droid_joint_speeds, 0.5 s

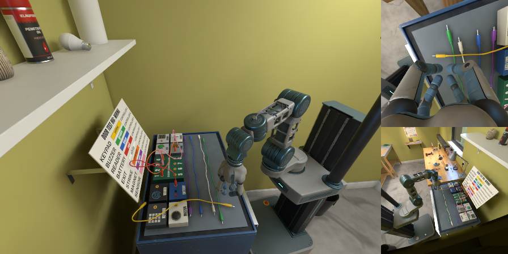R joints -15 -5 -4 113 1 68 90, 516 147 1048, 5 1 -100, 32 -95 1, 19, tips 0 -19 157, 20 0 157, 0 19 158, -20 0 157. Torso joints 594. Base. Camera 771 561 1676, -19 -81 -55, -97 23 -1

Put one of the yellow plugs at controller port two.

[0.00, 0.01, 0.02, 0.03, -0.03, -0.01, 0.03, 0.88, 0.000, 0.000, 0.000, 0.000, 0.000, 0.000, 0.000, 0.000, 0.000, 0.000, 0.000, 0.000, 0.000, 0.000, 0.000, 0.000]
